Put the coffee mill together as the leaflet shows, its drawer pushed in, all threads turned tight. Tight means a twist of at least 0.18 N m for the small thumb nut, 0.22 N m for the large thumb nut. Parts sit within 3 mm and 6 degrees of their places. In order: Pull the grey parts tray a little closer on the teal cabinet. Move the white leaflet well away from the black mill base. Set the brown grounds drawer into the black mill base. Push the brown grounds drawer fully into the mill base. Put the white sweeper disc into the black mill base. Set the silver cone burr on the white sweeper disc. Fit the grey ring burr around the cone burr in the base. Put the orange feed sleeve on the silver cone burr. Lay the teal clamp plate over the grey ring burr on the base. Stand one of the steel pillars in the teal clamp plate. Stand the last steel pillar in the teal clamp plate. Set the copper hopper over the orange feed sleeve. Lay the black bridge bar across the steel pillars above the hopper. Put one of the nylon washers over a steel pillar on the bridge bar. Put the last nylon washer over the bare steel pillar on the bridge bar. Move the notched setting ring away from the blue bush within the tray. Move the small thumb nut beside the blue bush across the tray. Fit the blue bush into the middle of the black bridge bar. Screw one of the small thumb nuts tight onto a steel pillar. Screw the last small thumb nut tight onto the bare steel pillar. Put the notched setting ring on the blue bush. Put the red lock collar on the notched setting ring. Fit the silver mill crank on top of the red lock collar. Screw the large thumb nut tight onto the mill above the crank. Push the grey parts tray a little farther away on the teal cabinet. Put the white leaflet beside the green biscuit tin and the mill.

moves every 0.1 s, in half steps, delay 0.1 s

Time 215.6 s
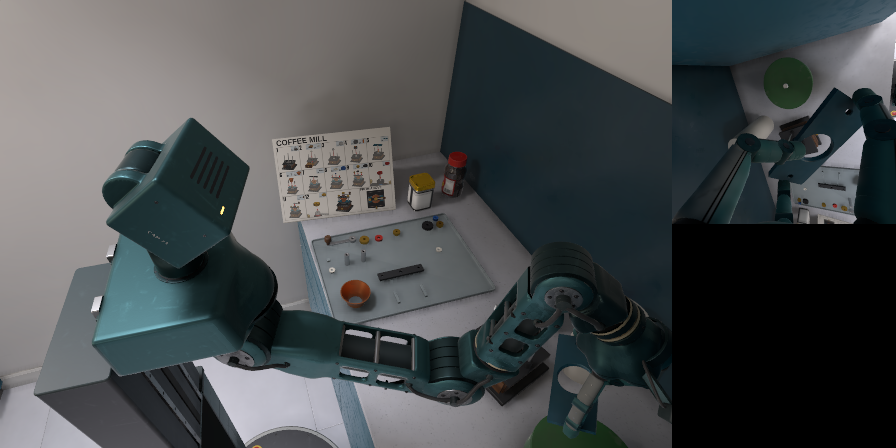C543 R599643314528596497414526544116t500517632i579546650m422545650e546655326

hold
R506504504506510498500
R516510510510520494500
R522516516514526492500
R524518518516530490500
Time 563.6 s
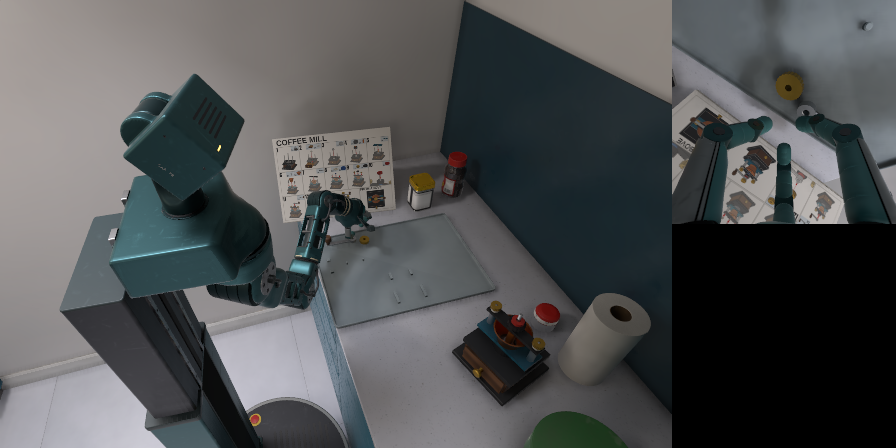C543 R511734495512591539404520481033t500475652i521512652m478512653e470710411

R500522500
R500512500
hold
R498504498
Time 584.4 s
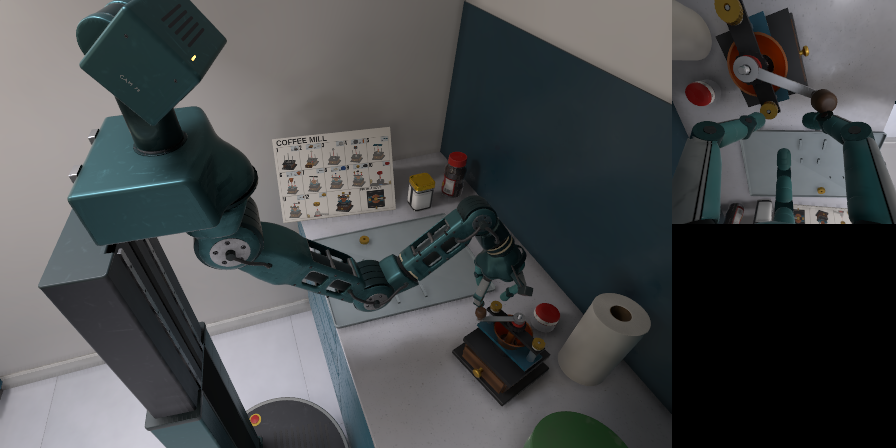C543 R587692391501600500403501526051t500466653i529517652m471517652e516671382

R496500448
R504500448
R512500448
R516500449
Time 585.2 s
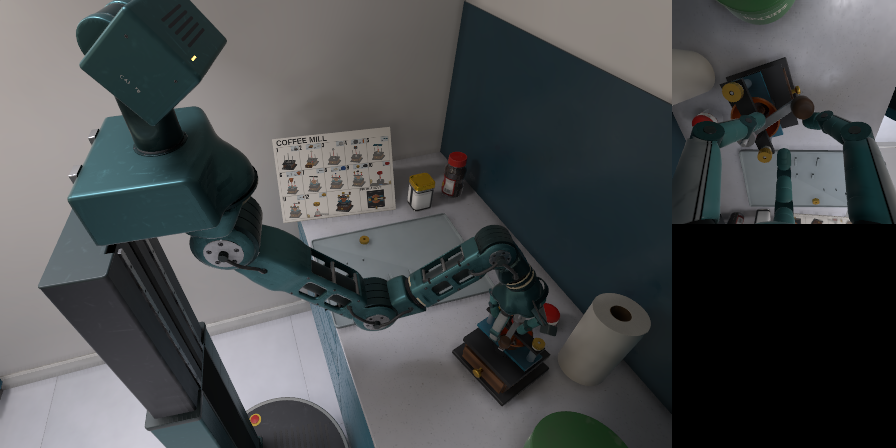C543 R591692369500600500403500526051t500466653i529517652m471517652e518670370

R545500470
R547498478
R549498484
R552500490
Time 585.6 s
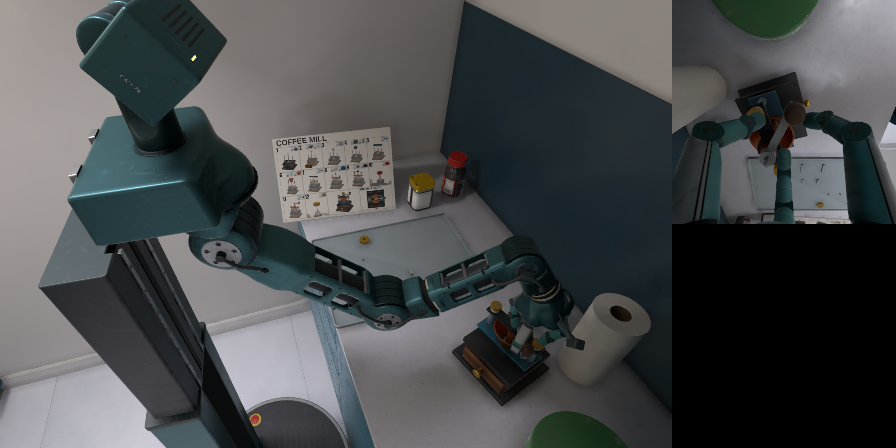C543 R600692363499600500403499526051t500466653i529517652m471517652e524663367

R552500498
R550500504
R540498509
R532498511
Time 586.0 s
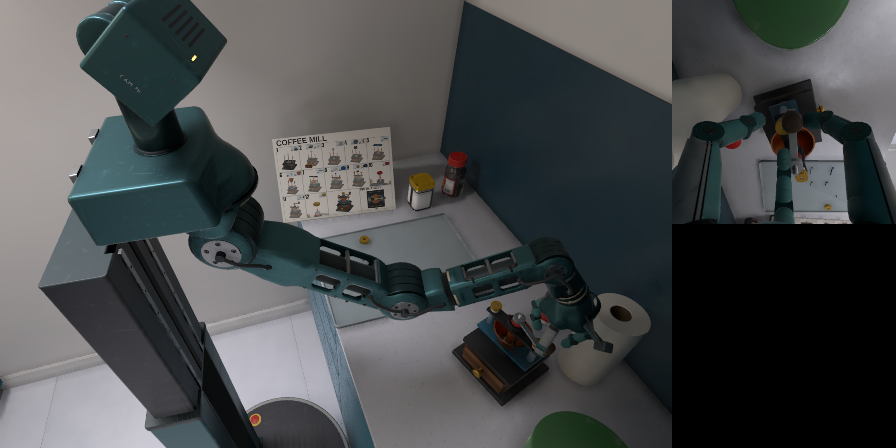C543 R611692362499600500403499526051t500466653i529517652m471517652e531653366

R526500511
R520500509
R514500509
R512498508
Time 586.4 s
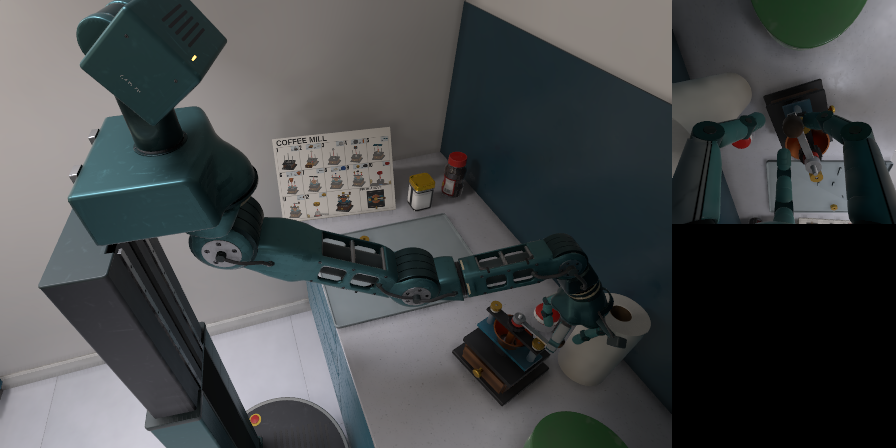C543 R617692364500600500403499526051t500466653i529517652m471517652e535645367

hold
hold
hold
R500500500
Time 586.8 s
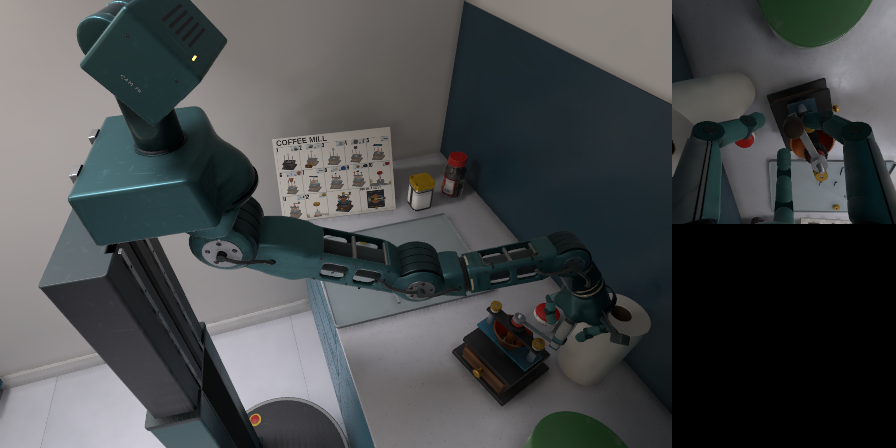C543 R619692365500600500403500526051t500466653i529517652m471517652e536642368

R500498500t500503500i498499500m502499500
R496480498t500505500i496498500m504498500
R490462498500498500500
R475448519500494500500t500506498i493496498m507496498
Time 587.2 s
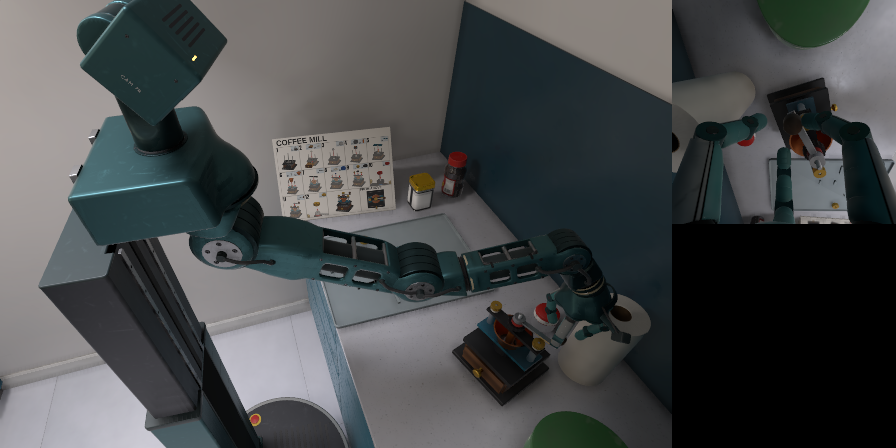C543 R618689365500600500403500526046t500469653i527516652m473516652e536643368

R460444546500490502500t500501500i499499500m501499500
R444466568498486502500
R435492582498484502500
R431512587500482504500
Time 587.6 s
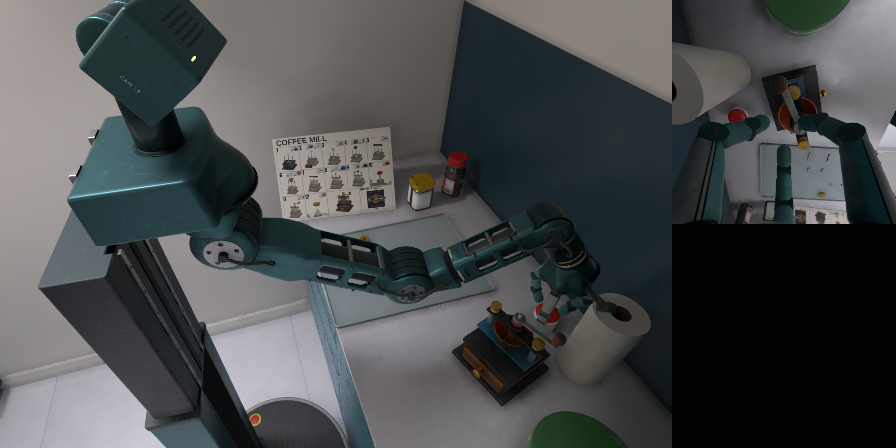C543 R609680375500600500402500518040t500471652i525514652m475514652e533649372

R431520587500482504500
R431526585500482502500
R433530585500482502500
R433532583500482502500
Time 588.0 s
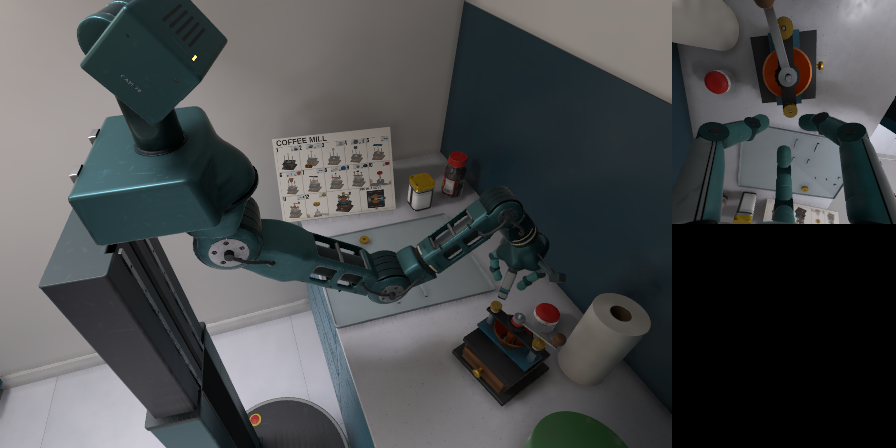C543 R594685394500600499400500504041t500471653i525514652m475514652e524662381

R433532583500482502500
R435534582500482502500
R437534582502482500500
R435534580502482500500
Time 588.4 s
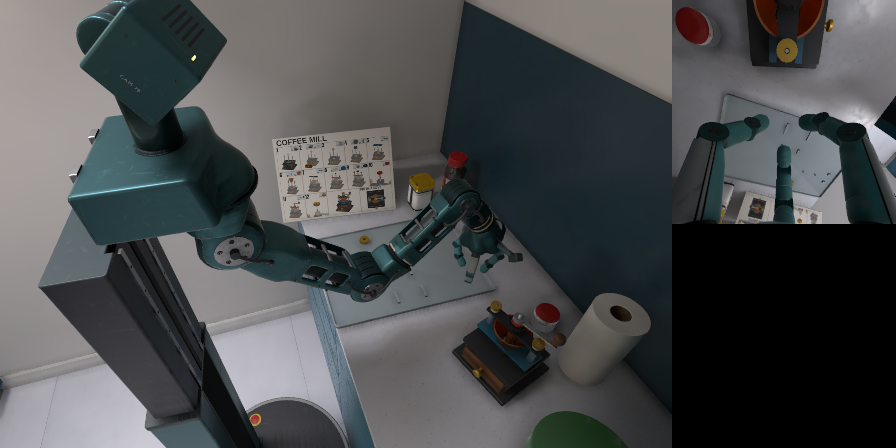C543 R580692412500600499400499491041t500471653i525514652m475514652e514671389

R435534578500482502500
R437536580500484502500
R437536582502484500500
R435538580502482500500
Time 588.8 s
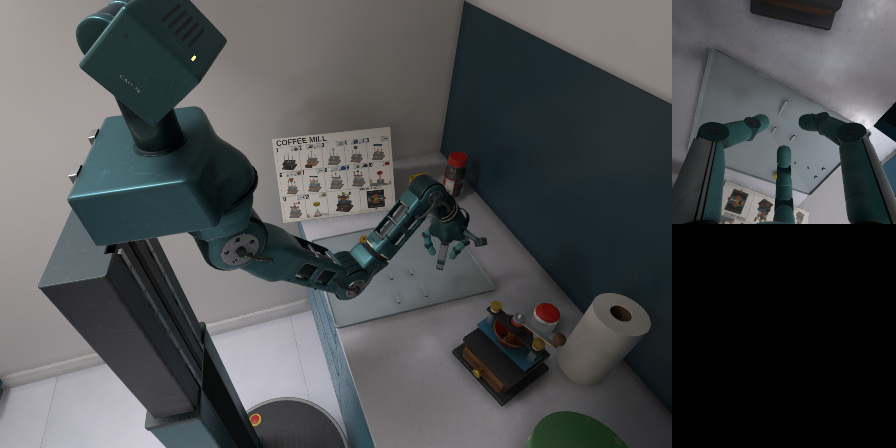C543 R565700430499600499402499478041t500471653i525514652m475514652e503676395

R435536580500482500500
R435536578500482502500
R437538580502482502500
R437540580502482500500
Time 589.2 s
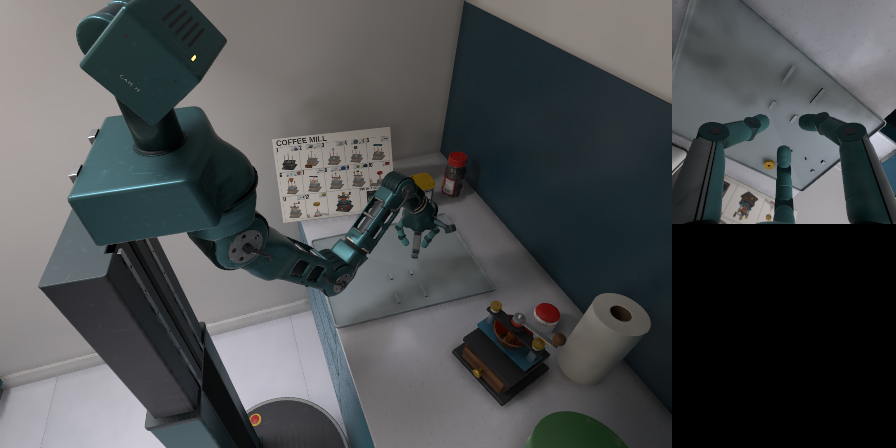C543 R551708447499600499406499465041t500471653i525514652m475515652e494680400

R437540578502482500500
R437540578502484500500
R437540578502484500500
R437542578500482500500
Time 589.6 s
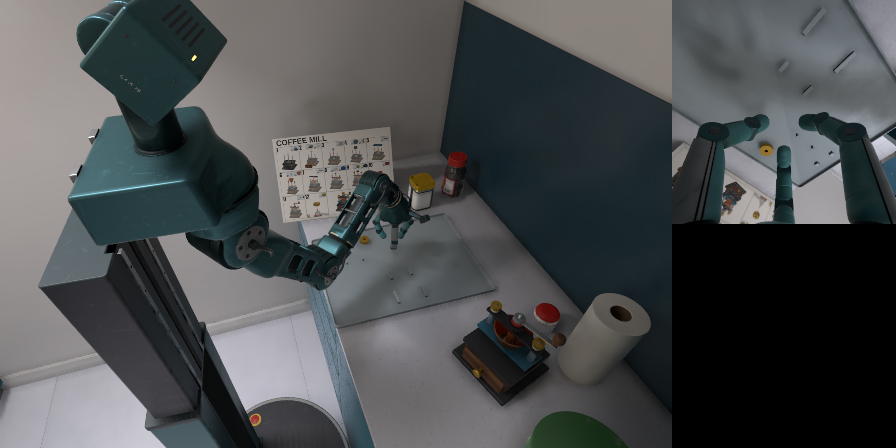C543 R537717465499600500412499453041t500471653i525514652m475515652e486681405

R439546576500482500500
R441550574502484500500
R444556568502484500500
R458552552502488500500
